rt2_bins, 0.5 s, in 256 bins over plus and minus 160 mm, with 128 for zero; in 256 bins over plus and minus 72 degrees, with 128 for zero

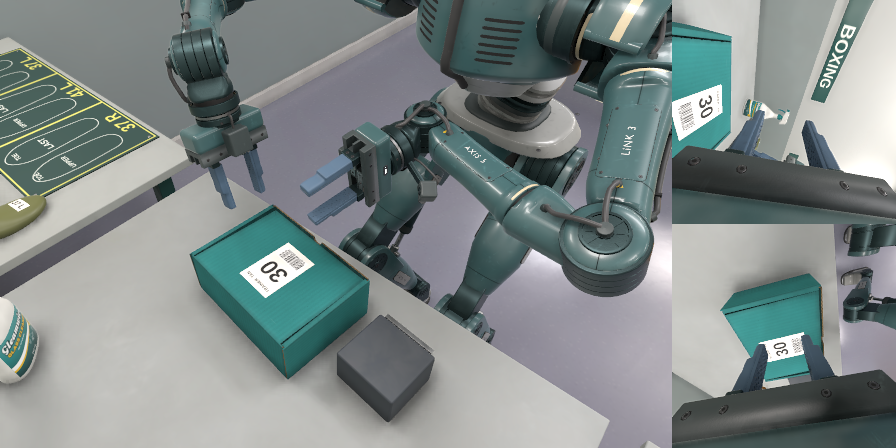R 490 -108 182, 1 26 -97, -100 0 -1, 45. L 460 27 234, 98 -9 -16, 16 0 99, 50. Base. Camera 762 390 666, -48 -51 -71, -73 69 0

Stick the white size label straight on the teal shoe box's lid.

0 132 81 162 128 128 128 69 129 129 130 128 128 128 68 128 128 128
